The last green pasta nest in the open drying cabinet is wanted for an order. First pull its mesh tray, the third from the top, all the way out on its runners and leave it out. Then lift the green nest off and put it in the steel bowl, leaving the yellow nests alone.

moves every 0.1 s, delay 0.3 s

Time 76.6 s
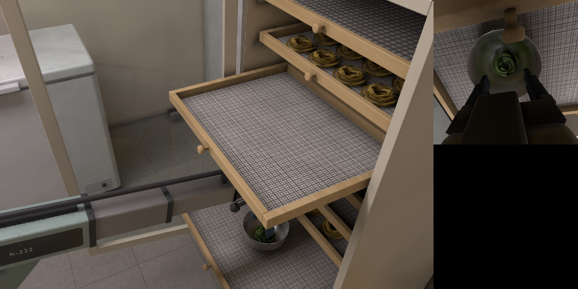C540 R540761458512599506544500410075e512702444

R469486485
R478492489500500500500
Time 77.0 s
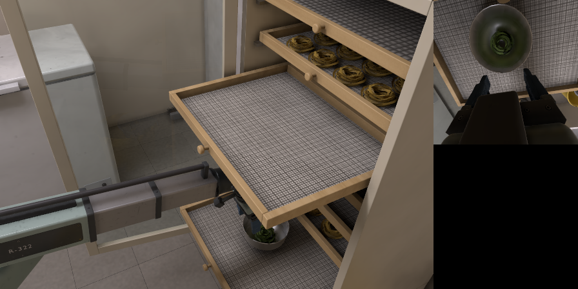C540 R527750452512599506544500410075e499691438

hold
hold
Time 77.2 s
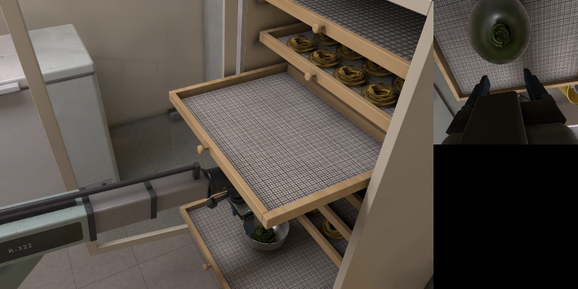C540 R523749450512599506544500410075e494689435

hold
hold
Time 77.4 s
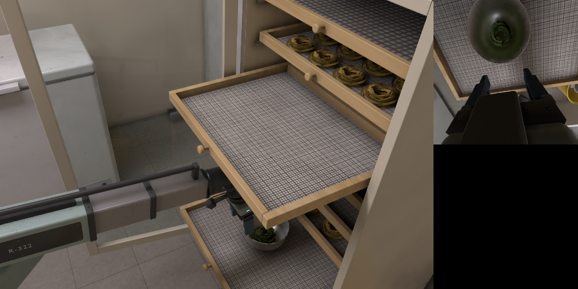C540 R522749450512599506544500410075e493689435

hold
hold
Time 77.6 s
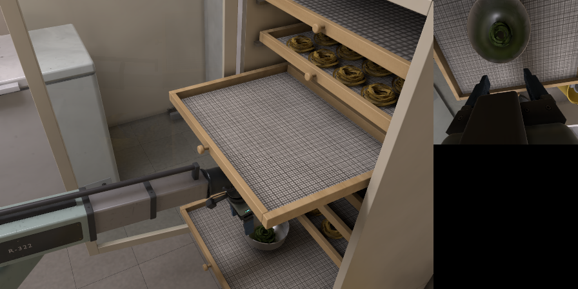C540 R522749450512599506544500410075e493689435

hold
hold
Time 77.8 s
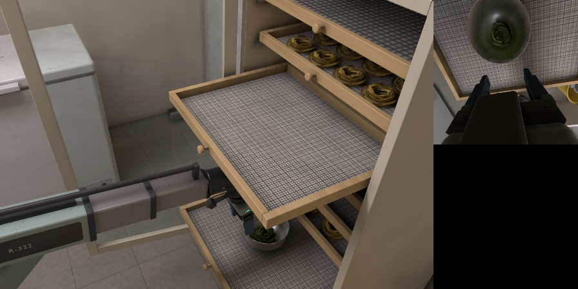C540 R522749450512599506544500410075e493689435

hold
hold
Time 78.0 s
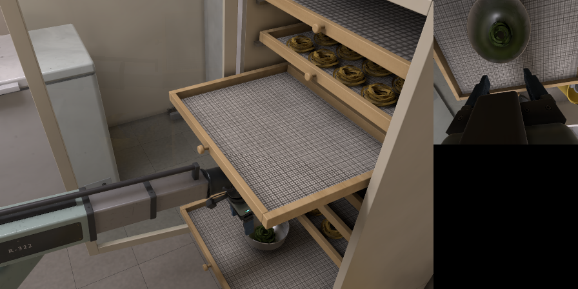C540 R522749450512599506544500410075e493689435

hold
hold
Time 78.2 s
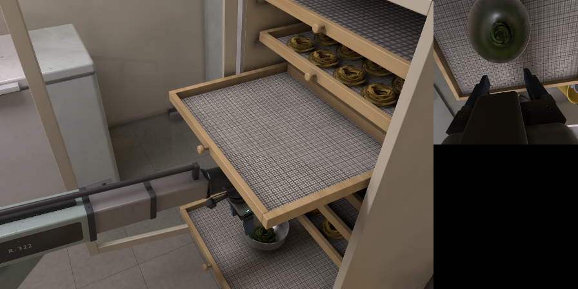C540 R522749450512599506544500410075e493689435

done
